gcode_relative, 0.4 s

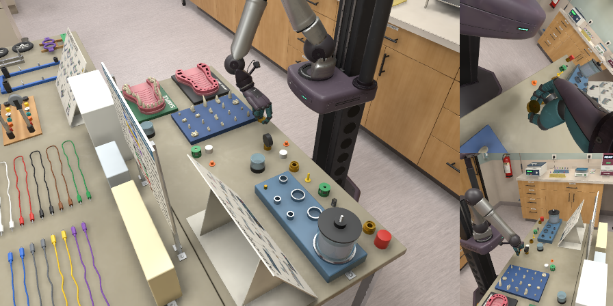R 324 58 76, 1 0 -100, -51 86 0, 22, tips 14 28 124, 24 65 126, 6 65 125, -10 43 56, -22 42 51. Base. Camera 792 1080 923, -23 -70 -67, -94 35 -5

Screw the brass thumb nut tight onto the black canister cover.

G91 G1 X-39.3 Y85.4 Z25.4 A-0.2 B0.4 C0.6 S7.2
